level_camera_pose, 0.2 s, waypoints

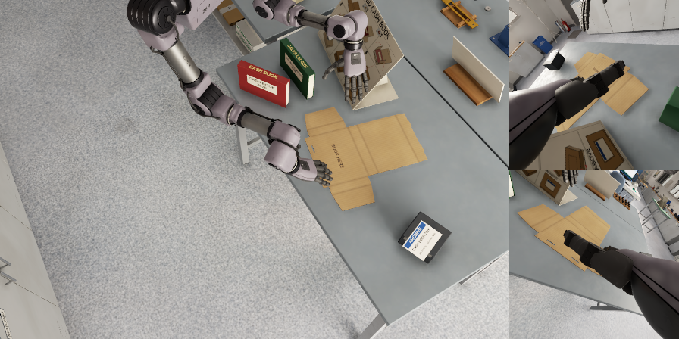R 79 1436 730, -16 99 -4, 95 17 26, 68, tips 102 65 62, 30 143 97, 5 153 102, -20 145 97, -45 124 83. L 271 1438 1142, -2 98 17, -9 -17 98, 68, tips 103 -65 62, 30 -143 97, 5 -153 102, -20 -145 97, -44 -122 85. Base. Camera 1581, -4 88 47, 100 5 0
R520859433484599496595517526068t500500500i500500500m500500500r500500500l500500500 L568859535498598517491483598068t500500500i500500500m500500500r500500500l500500500 B500500500

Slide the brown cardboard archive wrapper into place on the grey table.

R520864433484599496595516526068m500500501 L568864535498599517491483598069
